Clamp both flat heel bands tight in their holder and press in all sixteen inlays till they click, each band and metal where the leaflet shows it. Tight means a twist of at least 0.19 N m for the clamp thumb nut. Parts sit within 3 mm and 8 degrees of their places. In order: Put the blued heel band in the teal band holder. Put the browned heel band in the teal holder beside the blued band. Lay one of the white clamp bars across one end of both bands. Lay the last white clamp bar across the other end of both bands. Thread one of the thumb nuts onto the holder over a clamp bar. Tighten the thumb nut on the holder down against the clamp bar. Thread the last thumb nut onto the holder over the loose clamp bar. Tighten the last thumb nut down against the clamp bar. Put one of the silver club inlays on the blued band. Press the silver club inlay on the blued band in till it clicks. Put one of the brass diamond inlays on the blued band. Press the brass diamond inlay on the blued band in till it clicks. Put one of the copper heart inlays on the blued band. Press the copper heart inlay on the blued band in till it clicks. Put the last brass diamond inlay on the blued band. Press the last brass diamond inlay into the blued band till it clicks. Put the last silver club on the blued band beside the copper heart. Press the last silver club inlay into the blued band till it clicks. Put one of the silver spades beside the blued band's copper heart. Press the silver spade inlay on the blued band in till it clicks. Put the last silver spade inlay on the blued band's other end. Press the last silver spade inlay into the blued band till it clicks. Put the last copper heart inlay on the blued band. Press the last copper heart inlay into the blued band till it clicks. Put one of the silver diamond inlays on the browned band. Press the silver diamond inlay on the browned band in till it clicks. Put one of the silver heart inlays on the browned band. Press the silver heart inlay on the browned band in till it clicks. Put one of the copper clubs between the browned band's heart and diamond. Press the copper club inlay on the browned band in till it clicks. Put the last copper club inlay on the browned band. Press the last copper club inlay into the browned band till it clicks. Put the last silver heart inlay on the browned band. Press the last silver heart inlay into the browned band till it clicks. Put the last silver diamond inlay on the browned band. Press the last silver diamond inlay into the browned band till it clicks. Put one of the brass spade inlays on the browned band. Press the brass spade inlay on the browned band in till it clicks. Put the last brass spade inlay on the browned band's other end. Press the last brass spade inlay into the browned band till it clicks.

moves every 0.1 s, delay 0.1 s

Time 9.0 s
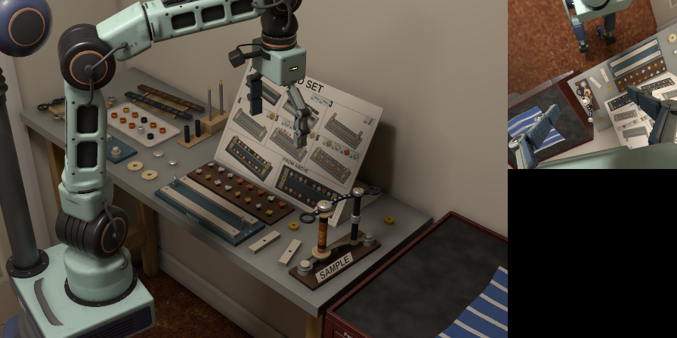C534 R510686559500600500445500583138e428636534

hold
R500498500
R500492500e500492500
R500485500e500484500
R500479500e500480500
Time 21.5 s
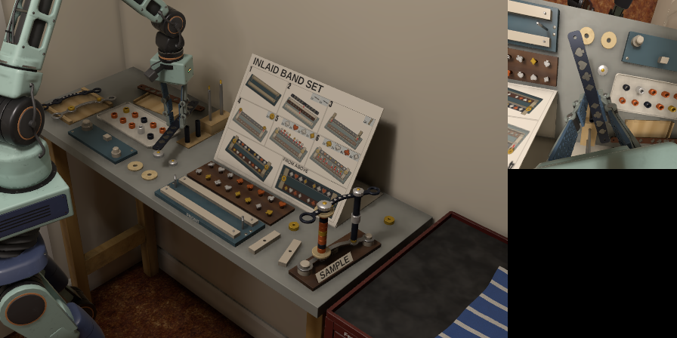C534 R447748672501600501403500523025e394621631

R521501449499464500500
R522502450499471500500
R523502449499476500500e513497481
R524502450499479500500
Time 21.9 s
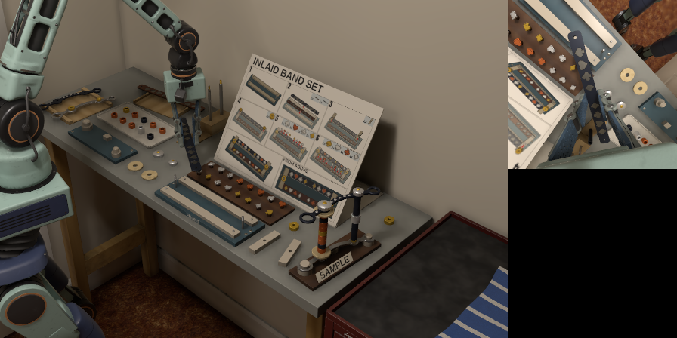C534 R457749650500600500404500472025e402618618

R524503451499481499500
R524503450499481499500
R524503450499481500500
R523504453500482500500
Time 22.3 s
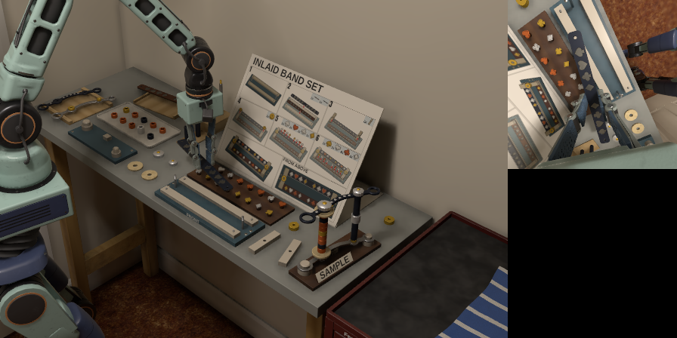C534 R468751628500600500417500445025e408617609

R518510462500485500500
R512515474499489499500
R506516487499494499500
R502513496500497500500
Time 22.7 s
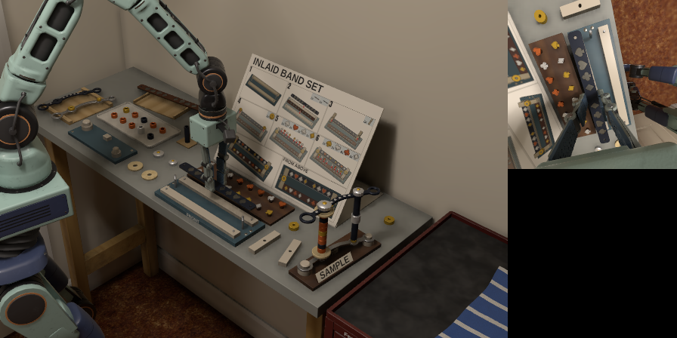C534 R475756613500600500430500429025e416620602

R500507499500499500500
R500501500
hold
hold
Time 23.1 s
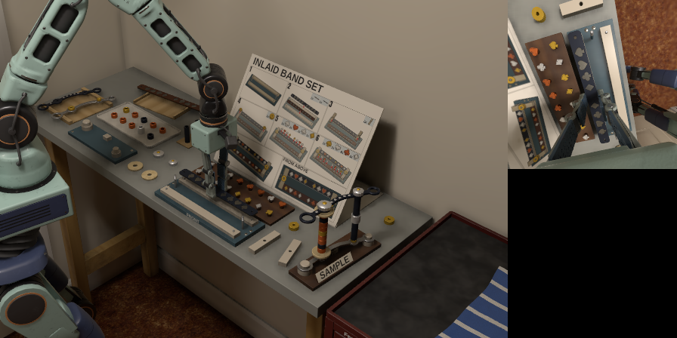C534 R476759613500600500431500428025e419622602

hold
R500501500
R500503500
R500505500
R499506500
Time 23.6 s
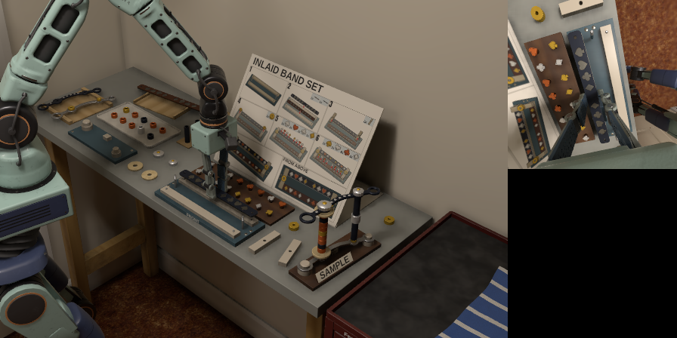C534 R476760613500600500431500428025e419622602

R499505499
R500504499
R500504500
R500504500
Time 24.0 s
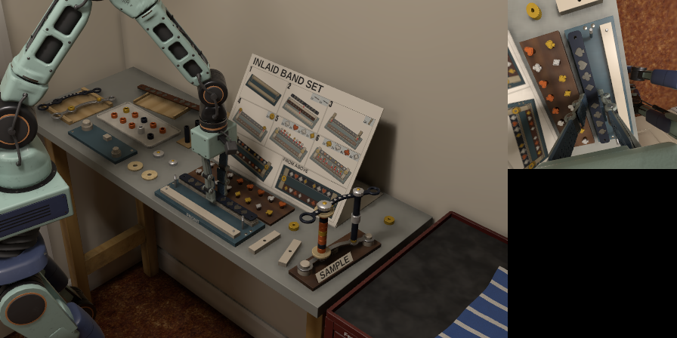C534 R475762612500600500431500428025e421623603

R500502500
R500501500499500500500
hold
hold
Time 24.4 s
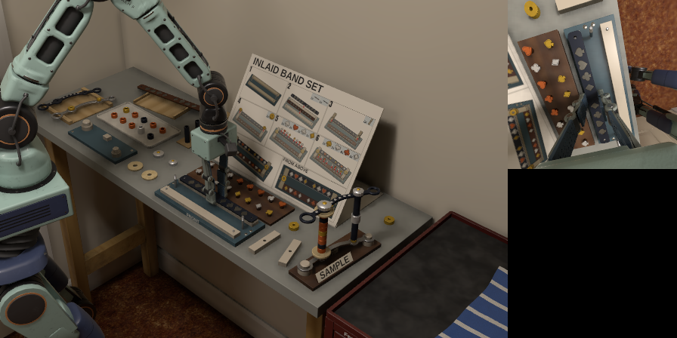C534 R475763612500600499431500428025e422624603

hold
R500499500
R500498500500500500513
hold
hold
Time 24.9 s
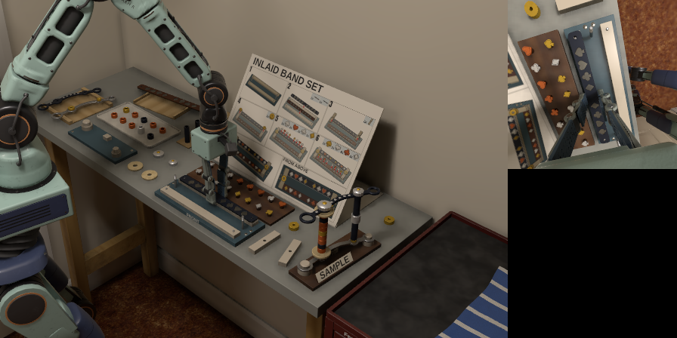C534 R475763612500600499431500428027e421624603

hold
hold
hold
R500493501
R499485503
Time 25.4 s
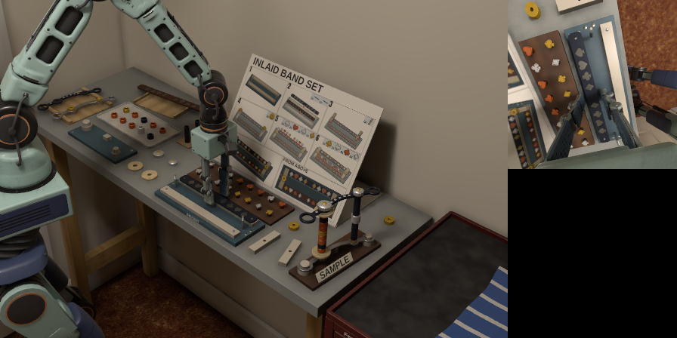C534 R475763612500600499431500428038e421624603

R496479510
R493478519500500500503
R490484533e483494514
R487492544
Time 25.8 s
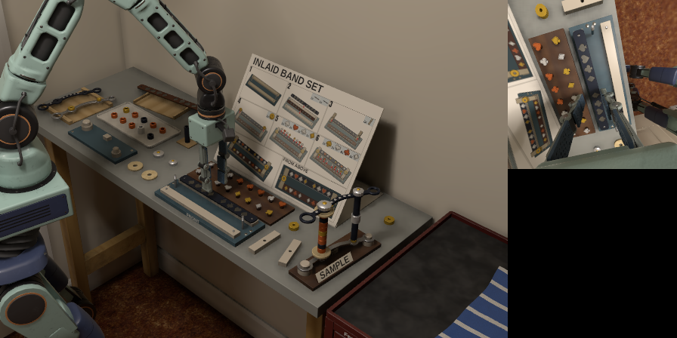C534 R474755617500600500431500428040e415620604

R485496549
R485497549
R484497549
R484497550
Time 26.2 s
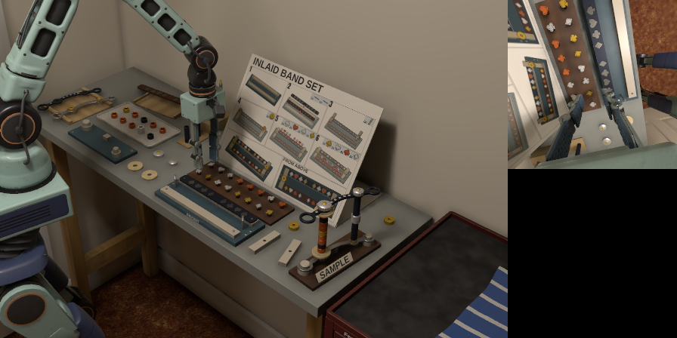C534 R467752637500600499431500428041e410619612

R485497550501499500500
R485497550
R485497549501498500500
R485497550501497500500e493507522
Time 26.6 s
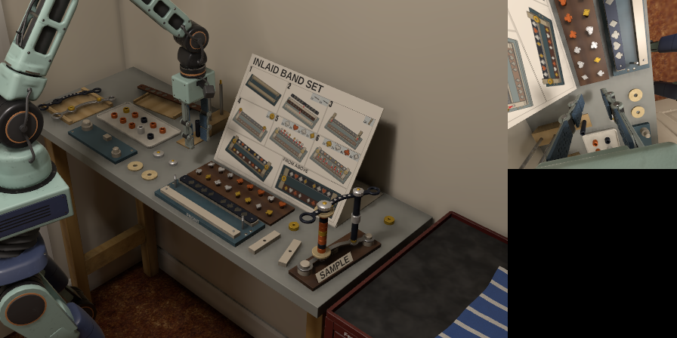C534 R460751659500600499431500427041e407621620

R484497550500497500500
R485497549500498500500
R485498549501498500500
R486499549501497500500
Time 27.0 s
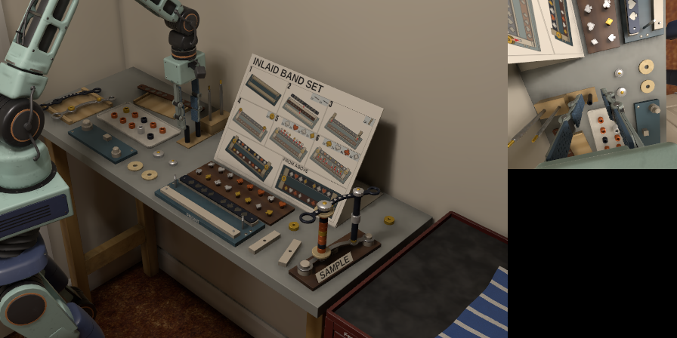C534 R453749681500600499434499425041e405625631

R485501549
R485504550501498500500
R486505550501498500500
R486505550501498500500
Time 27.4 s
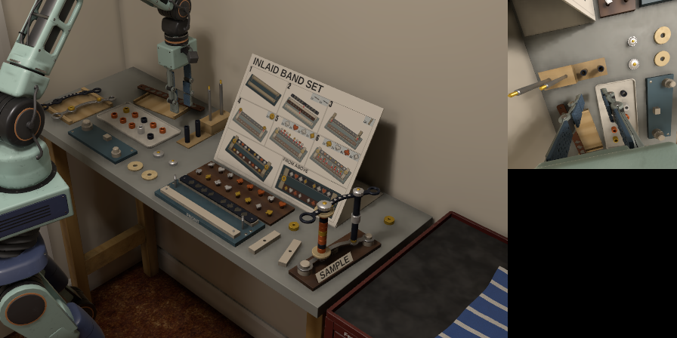C534 R446750703500600499437500423041e404633641

R485505550501497500500e495526528
R485505549e494529528
R485506549501498500500e495533527
R487507546501498500500
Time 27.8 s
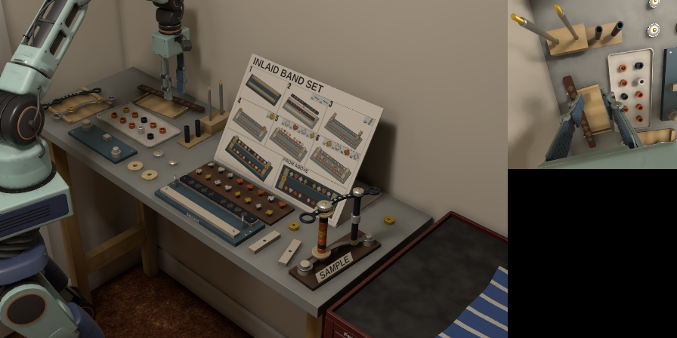C534 R439752724500600499439499420041e402645654

R490511536501498500500
R493516526
R496516514
R499512505
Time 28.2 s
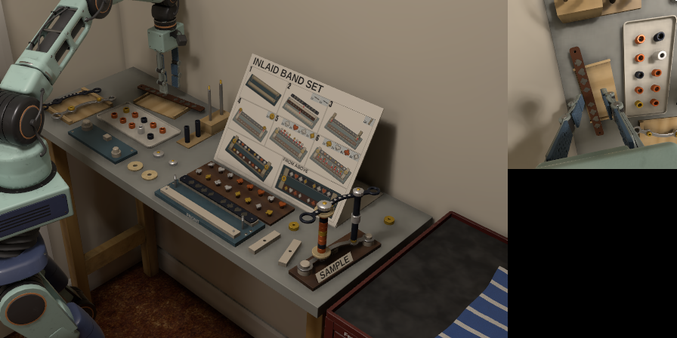C534 R434757740500600499442499419041e401661664

R500506501
hold
hold
hold
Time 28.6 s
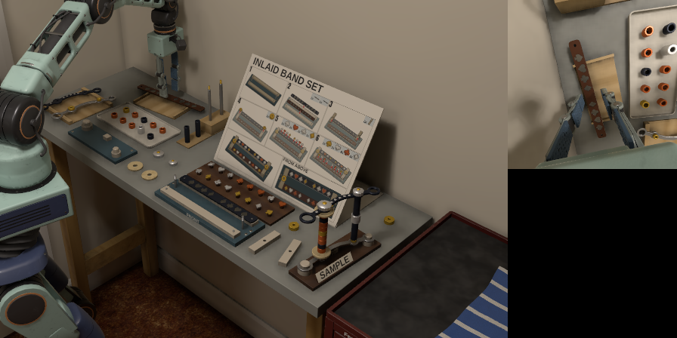C534 R433760742500600500441500419041e401663665

hold
R500500503
R499501505
R499502506
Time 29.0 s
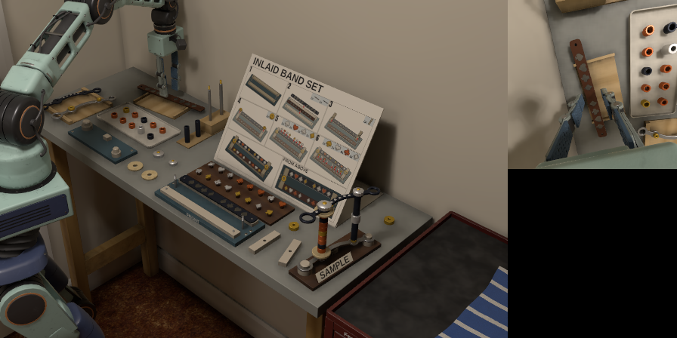C534 R433760743500600500441500419041e401663665

R499501505
R499500503
hold
hold
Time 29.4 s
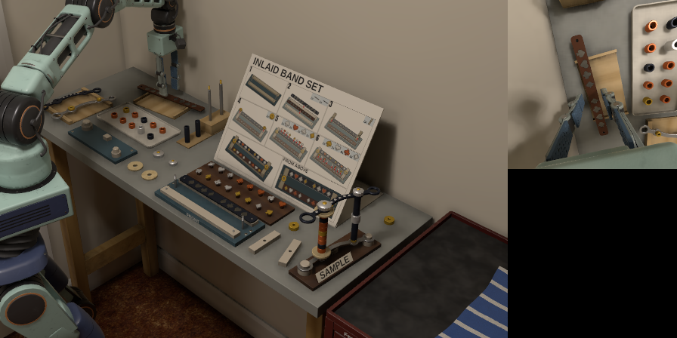C534 R433760744500600500441500419041e401666666

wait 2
R500503500
R500506500
R500510500
R500512500
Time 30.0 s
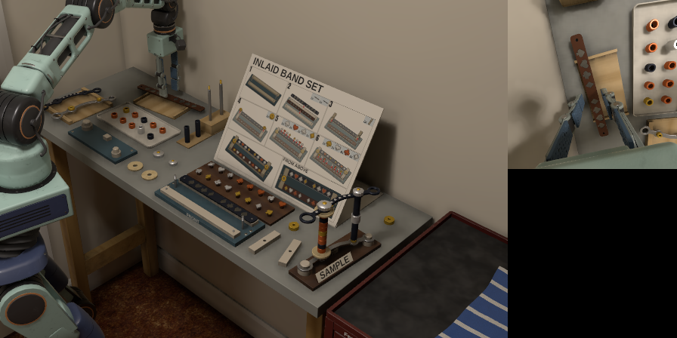C534 R433762744500600500441500419041e401667666

R501511500
R501507500
R500503500
hold
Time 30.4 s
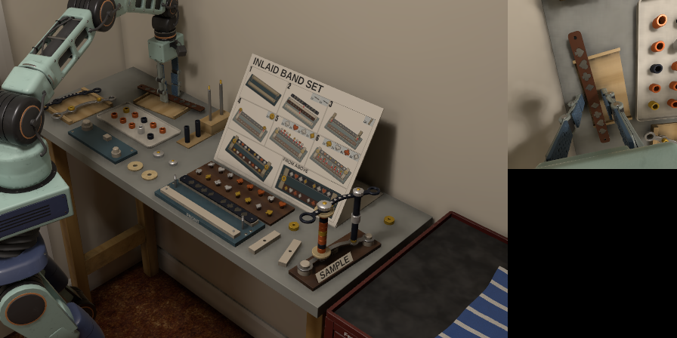C534 R433766744500600500441500419041e401669667

hold
R500500500500500499475
hold
hold
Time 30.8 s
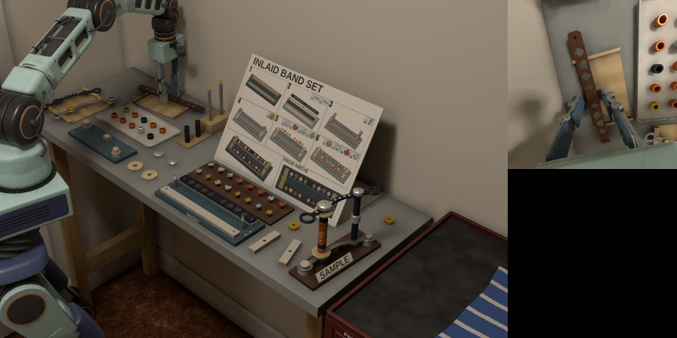C534 R433767744500600500441500419041e401669667

hold
hold
hold
hold
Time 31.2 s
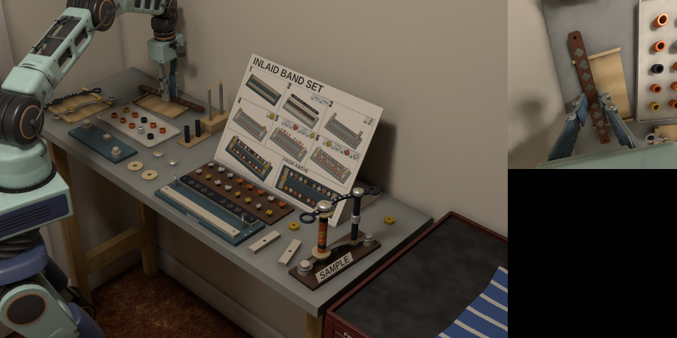C534 R433767744500600500441500419025e401669667

hold
R500490499
R500480498500502500500
R501468492500505500500
R501465484500508501500
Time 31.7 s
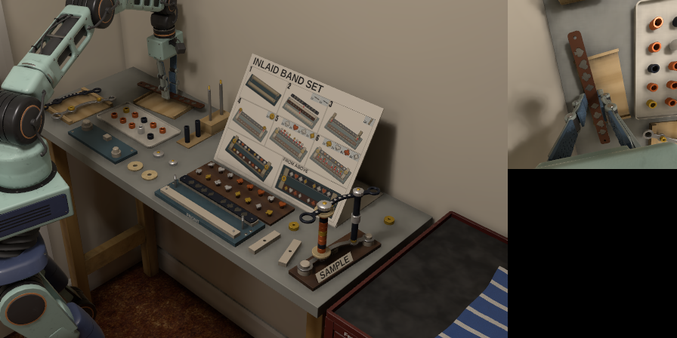C534 R433762744501600500441501420025e401666666

R502472470500515501500
R503484456500522500500
R504491449500525500500
R503492448499526501500
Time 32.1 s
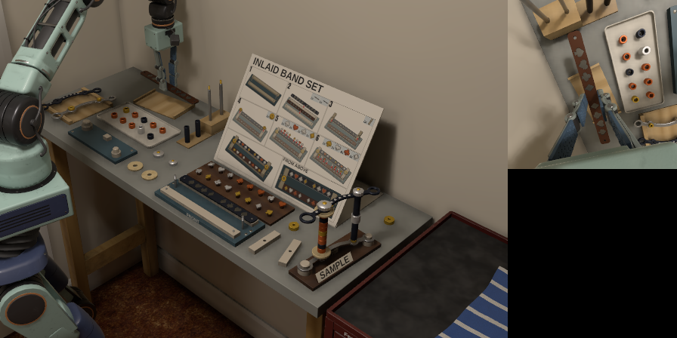C534 R434751731500600501424501435025e399647657

R503494448499527501500e489468477
R503494447499527501500e487471476
R503493447499526501500
R503493447499527500500
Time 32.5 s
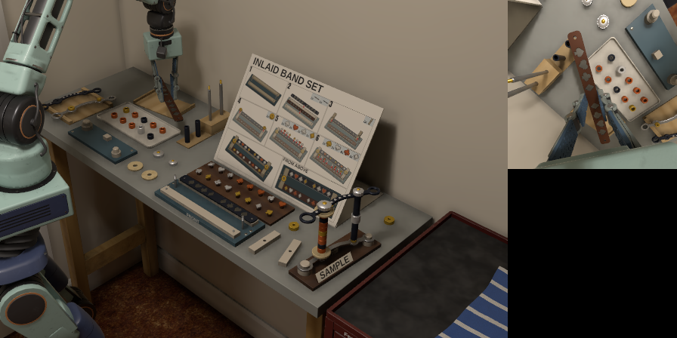C534 R436748709500600502404501471025e394632645

R503494447499527500500
R503495448499527501500
R507497449499531501500
R510500449499536501500
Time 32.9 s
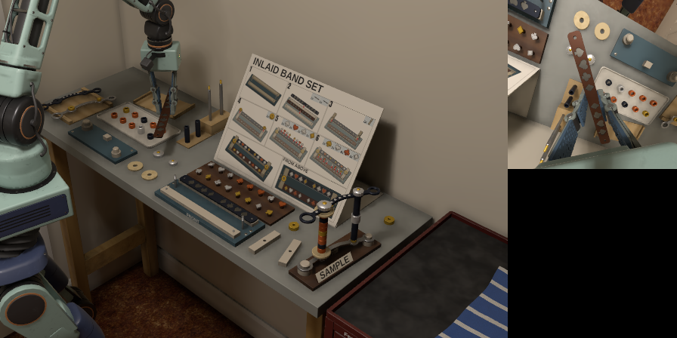C534 R438746685500600502401500512025e390621633

R512502449499539501500
R514504450499542501500
R514505449499543501500
R515505450499542500500e501497494
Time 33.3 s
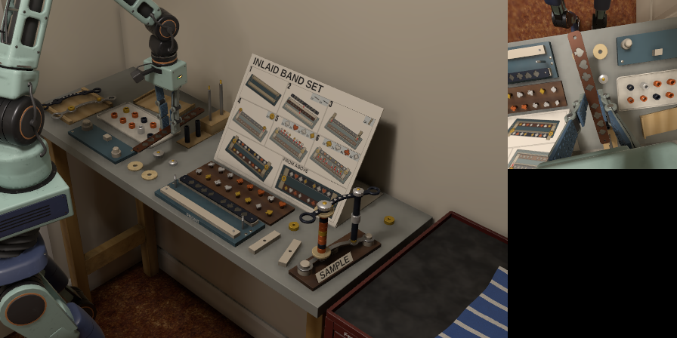C534 R443747663500600501425499567025e390617625

R515504450499542500500e502498496
R514504450499543500500e505499496
R515504450500543500500e507500496
R515504450500543500500
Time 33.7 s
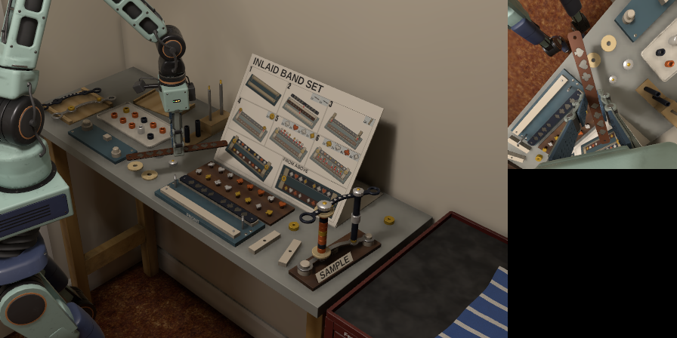C534 R450749640500600501483499599025e392616622

R514505450499543501500
R515505450499542501500
R516504452499535500500
R517505455499527499500
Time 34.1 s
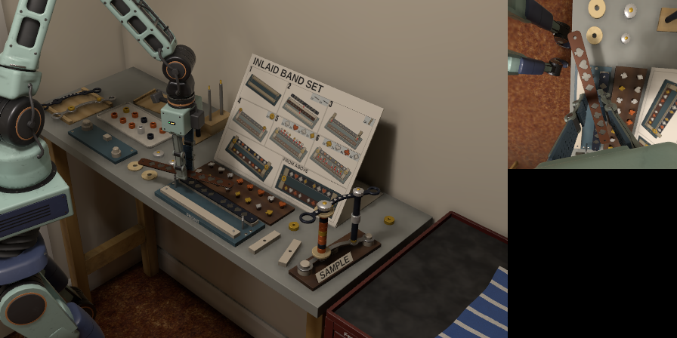C534 R457751618499600501547500588025e398617622

R516511465499516499500
R513518477499506500500
R507519488
R502514495500500499500
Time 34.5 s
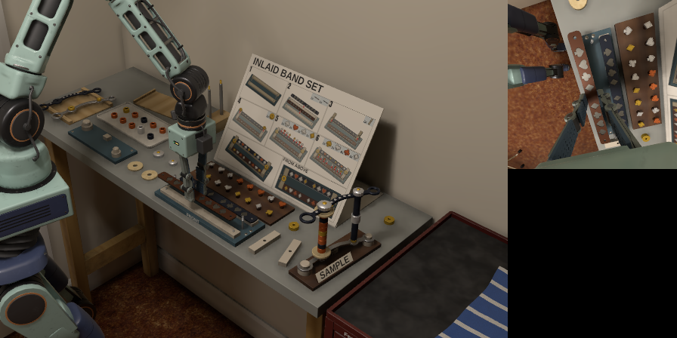C534 R464757603499600500570500572025e408622621

R500507499
hold
hold
hold
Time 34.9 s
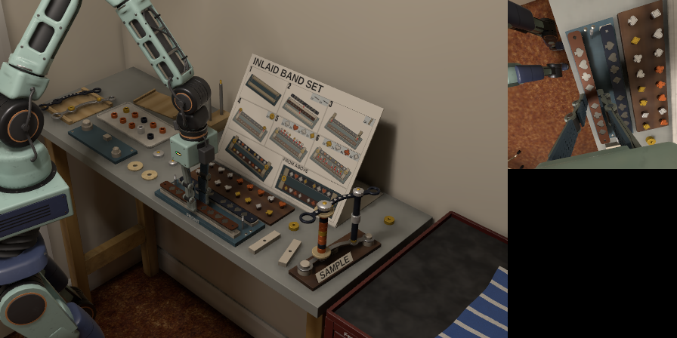C534 R465761601500600500570500572025e411624621

hold
R500500500
R500501500
R501502500
R501503500
R501503500
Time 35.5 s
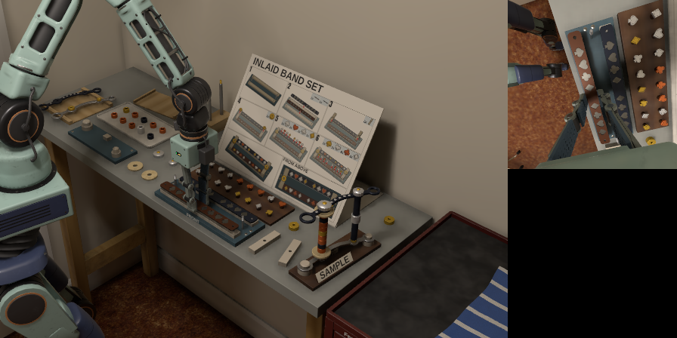C534 R465761602500600500570500572025e412624621

R500504500
R500504500
R500503500
R500502500
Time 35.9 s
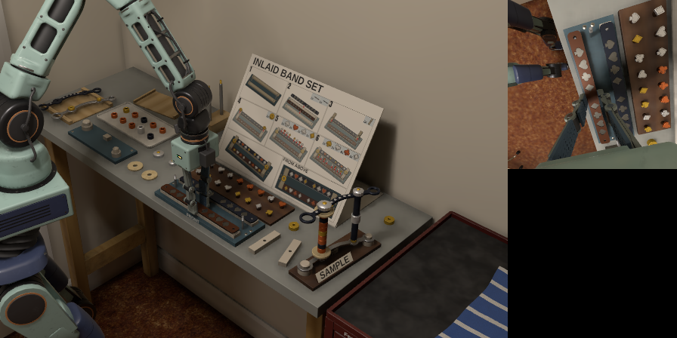C534 R465763601500600500569500572025e413625622

R500501500
R500501500
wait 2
R500500500
R500500500500500500513
hold
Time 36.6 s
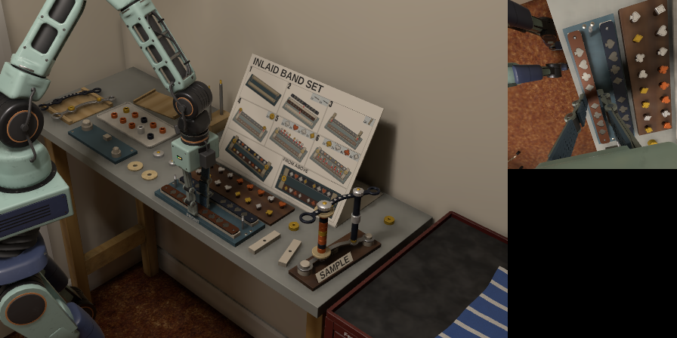C534 R465764601500600500570500572025e414625622

hold
hold
hold
hold
R500493500
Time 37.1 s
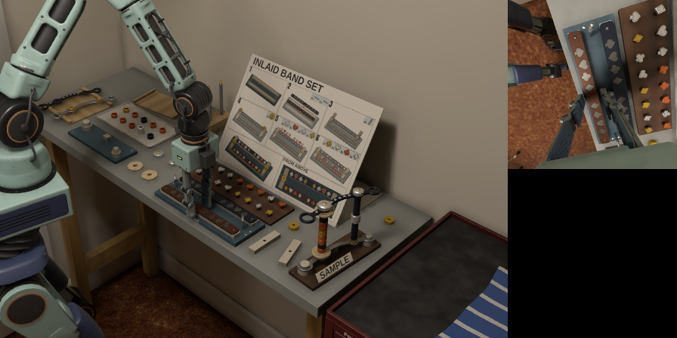C534 R465764601500600500570500572038e414625622

R502485499500498500500
R506479496500492500500e490493497
R513477491500485500496
R523484484500474500500
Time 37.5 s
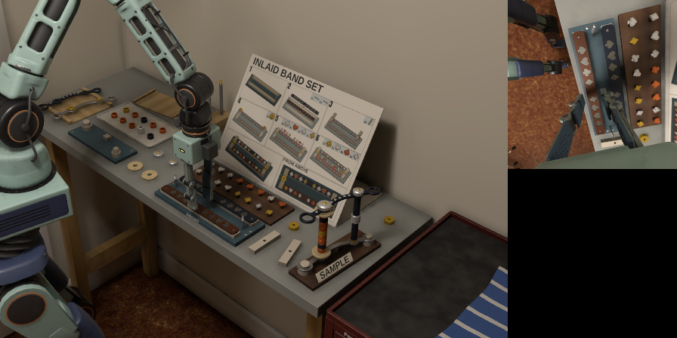C534 R467757600500600500563500578038e411623621

R532492477499464500500
R537494474499459500500
R538492473500457500500
R538493472500456499500
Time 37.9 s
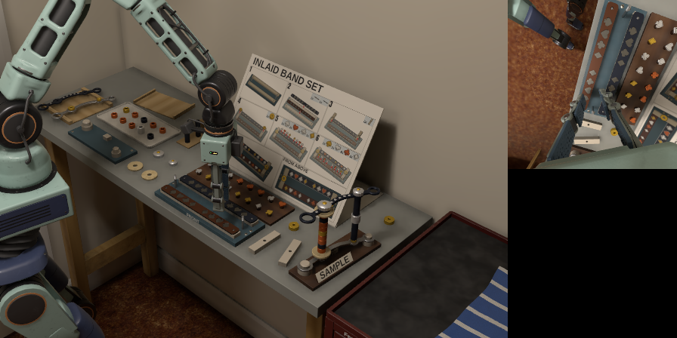C534 R482752591500600500513500599034e417624613

R537496473500457499500
R535502477500458499500e524515480
R533510479499460499500
R524518485499470499500
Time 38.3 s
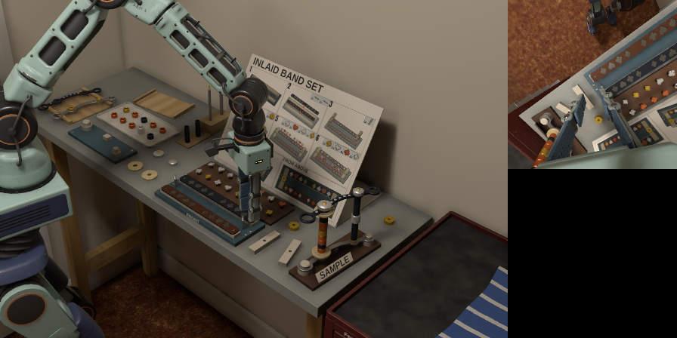C534 R498752580500600500450500586034e428629603

R515521491500481499500
R507518496500490499500
R503514498500496499500
R501507500
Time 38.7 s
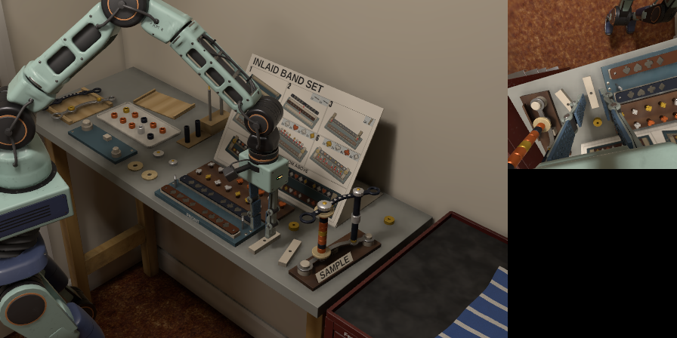C534 R504760576500600500429500570034e437636597

hold
hold
hold
hold
R500503499
